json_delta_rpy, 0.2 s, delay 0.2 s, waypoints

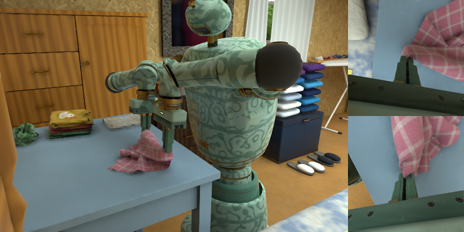R 409 -24 872, 9 5 -99, 100 0 9, 3. L 428 178 892, 8 0 -100, 0 -100 0, 3. Base. Camera 757 789 1204, -48 -83 -30, -87 50 -1

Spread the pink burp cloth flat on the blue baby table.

{"right": {"position": {"x": -0.3, "y": -3.2, "z": 6.5}, "rotation": {"roll": 0.2, "pitch": -0.5, "yaw": 0.0}, "grip": 0.26}, "left": {"position": {"x": 0.3, "y": 0.0, "z": 0.5}, "rotation": {"roll": 0.0, "pitch": 0.0, "yaw": -0.1}, "grip": 0.04}, "base": {"forward": -0.3, "left": -0.5, "turn_left": 0.0}}
